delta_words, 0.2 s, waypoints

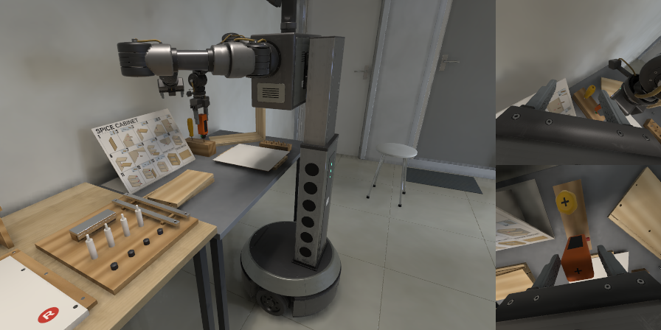R -257 345 1395, 0 100 1, 46 -1 89, 70. L -374 197 1320, -22 57 79, 96 0 27, 80. Base. Camera 1279, -1 40 91, 100 3 0

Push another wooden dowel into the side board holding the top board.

R up 40 L right 1 B500500500
